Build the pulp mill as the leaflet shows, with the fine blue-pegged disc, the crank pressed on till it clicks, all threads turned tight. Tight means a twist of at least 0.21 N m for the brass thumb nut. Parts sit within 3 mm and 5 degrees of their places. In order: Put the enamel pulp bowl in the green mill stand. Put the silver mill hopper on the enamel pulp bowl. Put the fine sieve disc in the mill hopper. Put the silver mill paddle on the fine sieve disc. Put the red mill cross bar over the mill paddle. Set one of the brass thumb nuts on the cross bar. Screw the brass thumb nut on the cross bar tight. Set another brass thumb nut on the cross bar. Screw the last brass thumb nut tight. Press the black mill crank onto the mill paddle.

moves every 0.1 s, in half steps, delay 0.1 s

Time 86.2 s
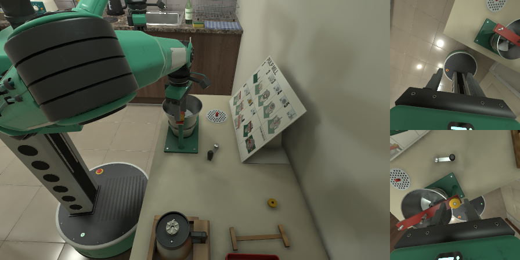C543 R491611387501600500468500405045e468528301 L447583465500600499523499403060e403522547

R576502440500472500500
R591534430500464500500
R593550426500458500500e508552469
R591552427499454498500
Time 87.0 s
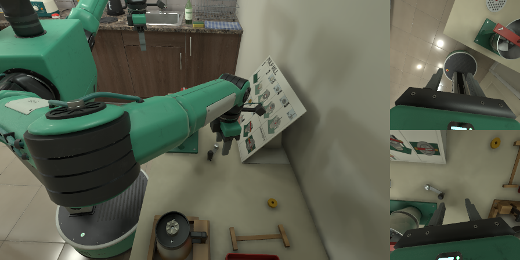C543 R528625359500600500527500404050e470546289 L447583465500600499523499403060e403522547

R591550430499448498500e522542512
R591550430499450498500e525540520
R593550431499454498500
R592550432499458498500
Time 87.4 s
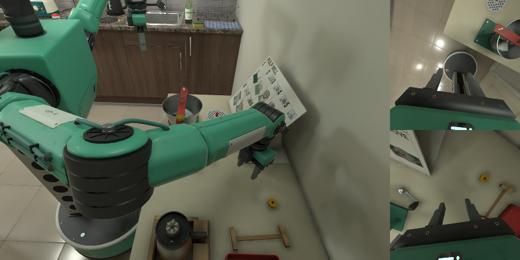C543 R548636343500600501562500421050e474556290 L447583465500600499523499403060e403522547

R585548436499464498500
R572540445501474497500
R552526462501484497500
R529514479500490496500
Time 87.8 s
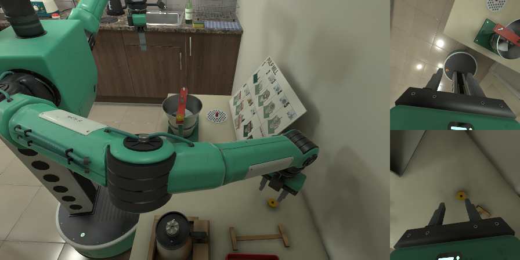C543 R565646330500600501578501437050e480567296 L447583465500600499523499403060e403522547

R513504494
R502500499499500498500
hold
hold
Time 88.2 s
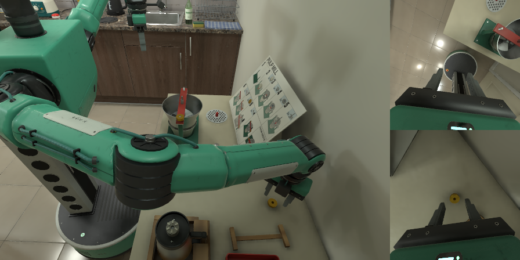C543 R568647328501600500580500440050e481570299 L447583465500600499523499403060e403522547

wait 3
R497496502
hold
hold
R498510501
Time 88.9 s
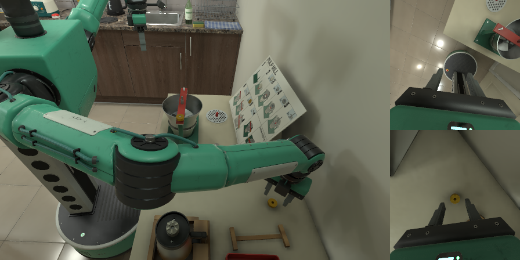C543 R568647329501600500580499440050e481569299 L447583465500600499523499403060e403522547

R498524504
R498536504
R499538503
R498530501
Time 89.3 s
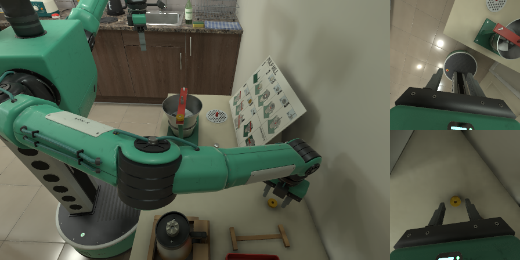C543 R568652329501600500580499440050e482572300 L447583465500600499523499403060e403522547

R498516501
R496506500
hold
hold
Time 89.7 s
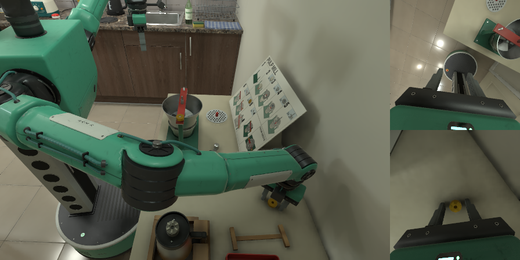C543 R568657329501600500580500440050e483575300 L447583465500600499523499403060e403522547

R500498500500500500460
R498498501500500500460
R497498499500500500465
hold
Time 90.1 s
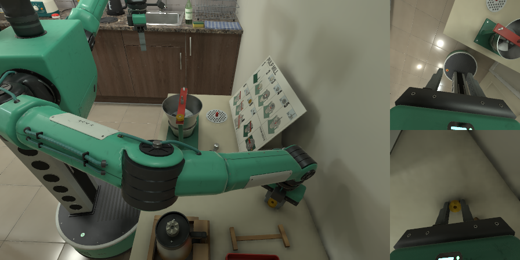C543 R568657329501600500580500440027e483575301 L447583465500600499523499403060e403522547

hold
hold
R498484501
R497468502500498500500
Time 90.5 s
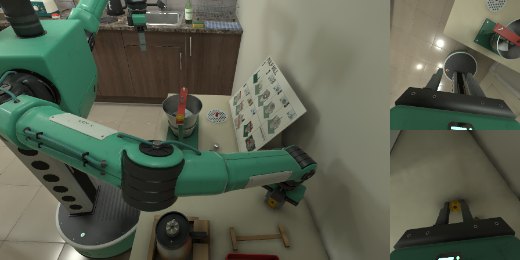C543 R568657329501600500580500440027e483575301 L447583465500600499523499403060e403522547

R490444511500486500500
R482426524500474500500
R467418545500462500500e490448492
R453422563500452500500
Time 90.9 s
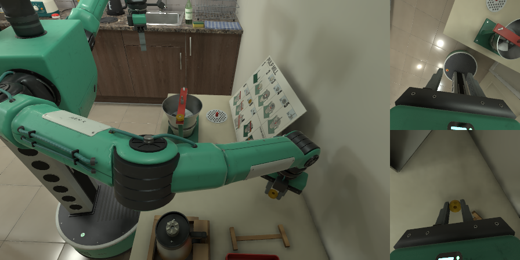C543 R566644333501600500587499451027e481569298 L447583465500600499523499403060e403522547

R444434576498444501500
R440448581499440503500
R438460582501436502500
R438464582501434502500
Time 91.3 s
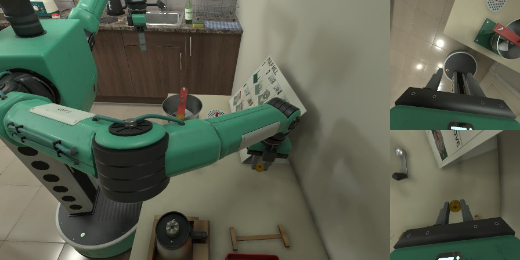C543 R554631349501600500600499491027e478559296 L447583465500600499523499403060e403521547

R438468582501432502500
R440470584500430500500
R438474582500428500500e509482525
R440474581501430502500
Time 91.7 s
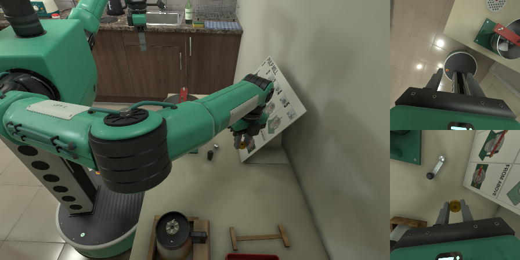C543 R541625367501600500591499542027e478555298 L447583465500600499523499403060e403521547

R442474580501430502500
R442474580501428502500
R441474578500428500500
R441474578500430500500e514486544
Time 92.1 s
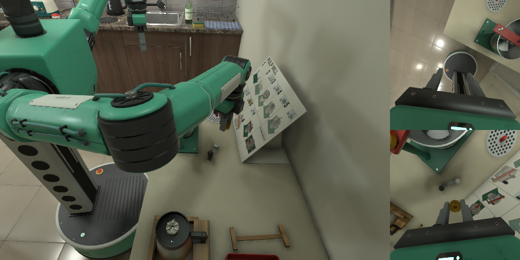C543 R529620384501600500556500583027e481552304 L447583465500600499523499403060e403521547

R441472578500430500500e514486548
R442472580501430502500e516492551
R440474581501432502500e517494556
R438474582500434500500e514490560
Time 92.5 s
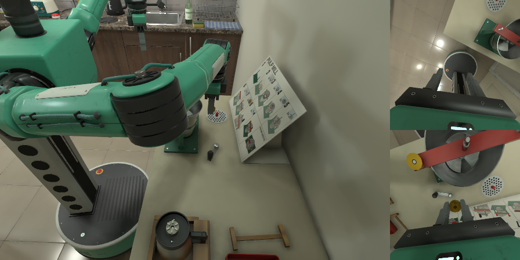C543 R516614402500600500506500600027e483549313 L447583465500600499523499403060e403522547

R437472583500436500500e513490565
R436470586500438500500e512490571
R435472587500442500500e510492575
R436476586500446500500e507494578
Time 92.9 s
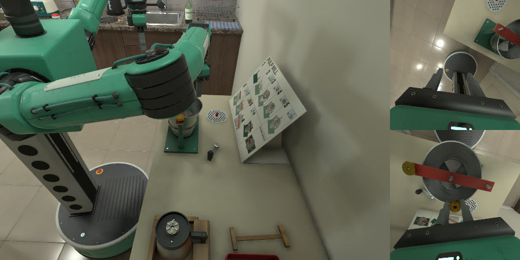C543 R503609421501600500459501591027e486547327 L447583465500600499523499403060e403521547

R442488577501456502500e506498572
R451500565501468502500
R468512539502480499500
R484516515502488499500
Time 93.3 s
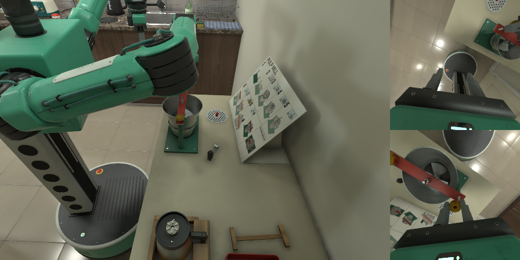C543 R492608437500600499434501575027e488546343 L447583465500600499523499403060e403521547

R494510502
hold
R499500498
hold
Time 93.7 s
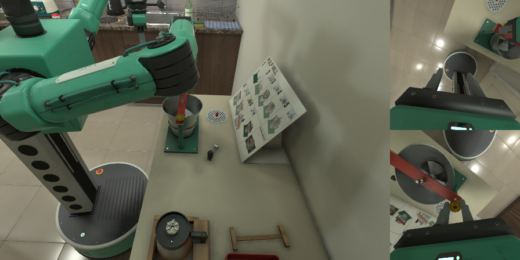C543 R491610438500600500431500572027e488547345 L447583465500600499523499403060e403521547

hold
hold
R498498494
hold
hold
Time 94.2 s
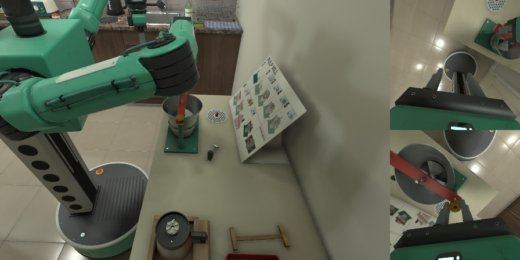C543 R491610438500600500431500573027e488547345 L447583465500600499523499403060e403521547

R498498497
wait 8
R499502498
R499506498
R497508499
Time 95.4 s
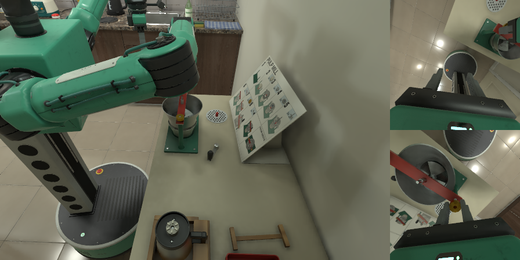C543 R491610437500600500431500573027e488547345 L447583465500600499523499403060e403521547

R496506498
R498506497
R498508497
R499508498
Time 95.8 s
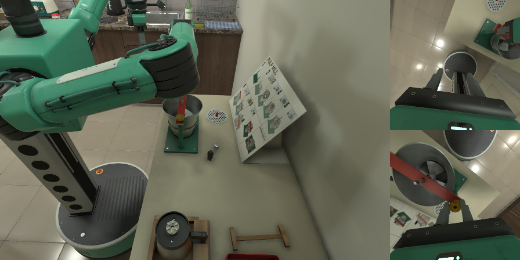C543 R491612438500600500431500573027e488548345 L447583465500600499523499403060e403521547

R499508498
R499508498
R496508498
R496506498
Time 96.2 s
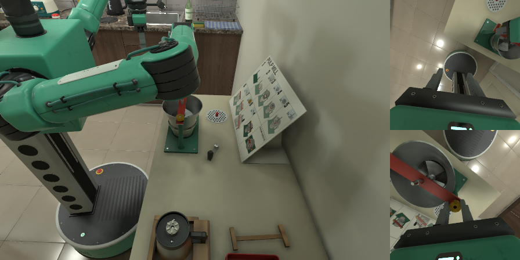C543 R491614438500600500431500573027e489550345 L447583465500600499523499403060e403521547

R499504498
R499502498
hold
hold
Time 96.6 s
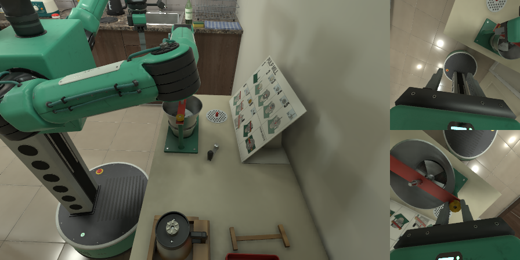C543 R491616438500600500431500573027e489550345 L447583465500600499523499403060e403521547

R498500497500546500500
R498500497500592500500e493480504
R498498497499610498500
R500498496499612498500
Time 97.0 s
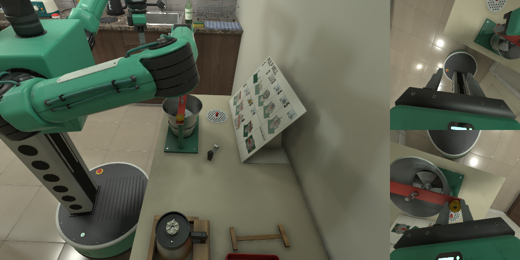C543 R490616438500600500468500595027e488548345 L447583465500600499523499403060e403522547

R500498496500612500500e492474505
R498498494499612498500
R500498493499612498500
R499498491500612500500e488470508
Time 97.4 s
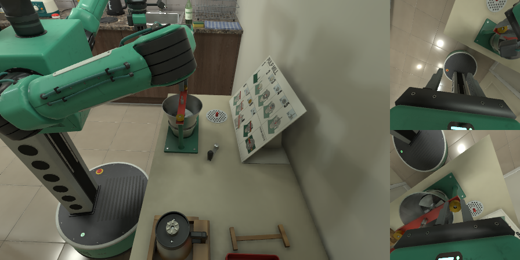C543 R490616438500600500548499587027e486542346 L447583465500600499523499403060e403521547

R499498491498612501500e486466511
R498498489497612499500e484466512
R496498490497612499500e484468512
R496498490497610499500e483468514
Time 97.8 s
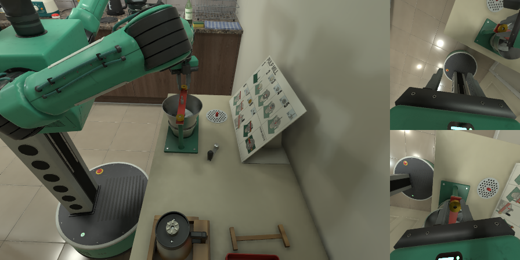C543 R491616439500600501597499523027e483535348 L447583466500600499523499403060e403521547

R495498489497610499500e480464517
R495498489498612501500e479464518
R494498490498612501500e477464520
R494498490498612501500e476464522
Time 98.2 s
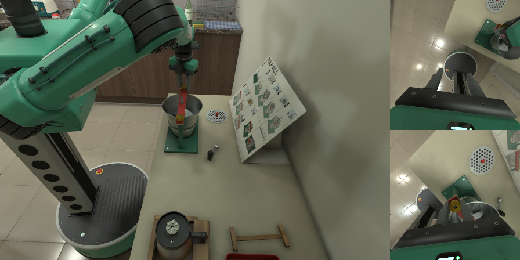C543 R491616439501600501583500444027e479528351 L447583465500600499523499403060e403521547

R492496491498612501500e475464523
R492496491498612501500e472462527
R490496492498610501500e469464529
R490496492498610501500e467464533
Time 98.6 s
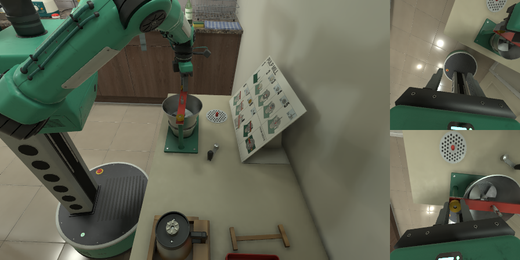C543 R492616438501600501514500401027e473519356 L447583465500600499523499403060e403521547

R491496494499612503500e463466535
R490496495499612503500e463466538
R490496495498612501500e468474535
R491496496498596501512e486488519
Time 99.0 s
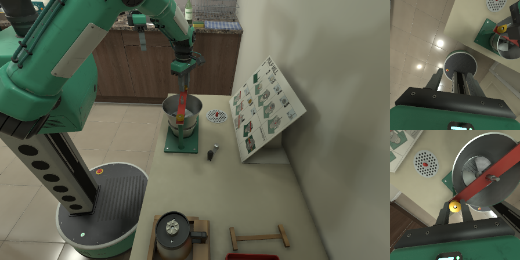C543 R491616438501600500436501423027e465511363 L447583465500600499523499403060e403521547

R491496496499518503500
R495496496501436502500
R501500497500398500500
R501500497500390500500
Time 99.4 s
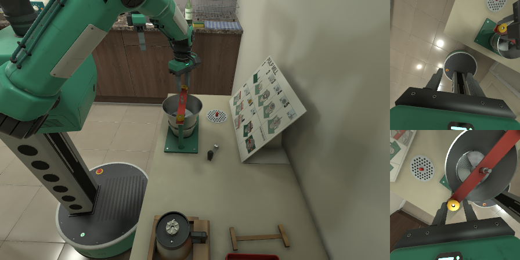C543 R490616437500600500440500420039e466511362 L447583465500600499523499403060e403521547

R499500498500390500500
R497498499500390500500
R496498498500390500500
R498498497500390500500e528542480
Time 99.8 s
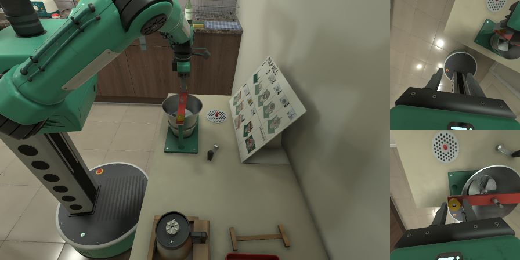C543 R490616438500600500519500402039e474520355 L447583465500600499523499403060e403521547

R499500498500388500500
R499500498500390500500
R499498498501390502500e524538485
R498498497501390502500
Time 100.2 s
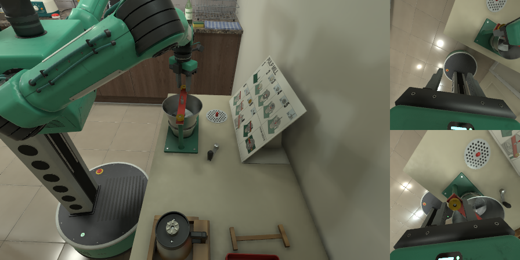C543 R491616438501600499585499448039e480529351 L447583465500600499523499403060e403522547

R498498497500390500500
R499500498500390500500
R497500499500388500500e515534493
R496500498501388502500
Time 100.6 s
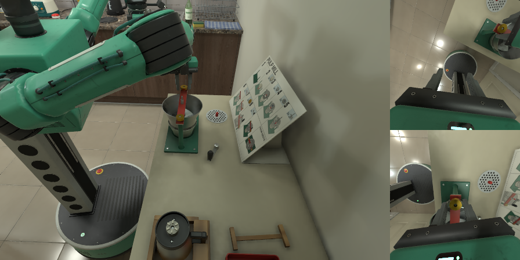C543 R491616438500600499596500527039e484537348 L447583465500600499523499403060e403521547

R496498498501390502500
R499498498500390500500e511528495
R499498498500390500500
R499498498500390500500
